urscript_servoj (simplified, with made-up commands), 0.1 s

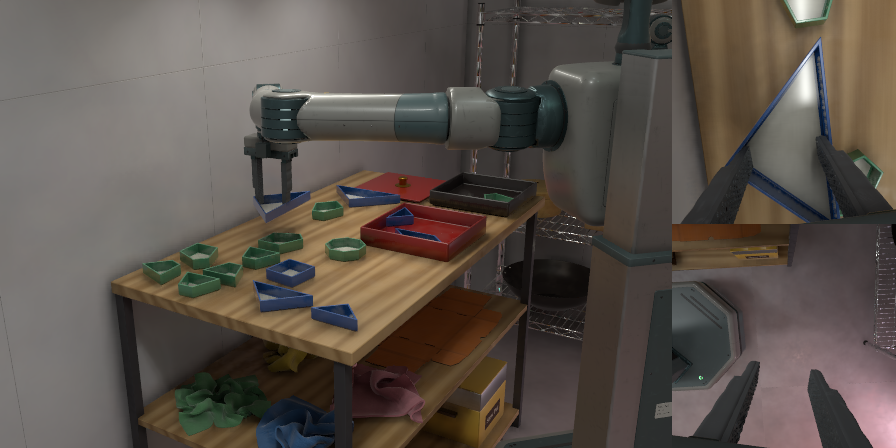R joints 126 64 -110 132 -70 89 32, 421 -318 228, 0 0 -100, 55 -84 0, 52. L joints 93 77 -97 84 -89 86 -33, 541 640 85, 0 0 -100, -65 -76 0, 68. Torso joints 626. Base. Camera -1235 878 637, 92 -21 -33, -22 -97 -1
right: servoj([2.2052, 1.1251, -1.9187, 2.3108, -1.2229, 1.5620, 0.5568])
right: rq_move(151)
left: servoj([1.6302, 1.3398, -1.6881, 1.4686, -1.5539, 1.5087, -0.5827])
left: rq_move(119)
set_torso([0.626])
set_base([0.000, 0.000, 0.0000])

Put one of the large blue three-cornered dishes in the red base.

left: servoj([1.6436, 1.3554, -1.6666, 1.6401, -1.5596, 1.5423, -0.2257])
left: rq_move(105)
set_base([0.000, 0.000, -0.0002])
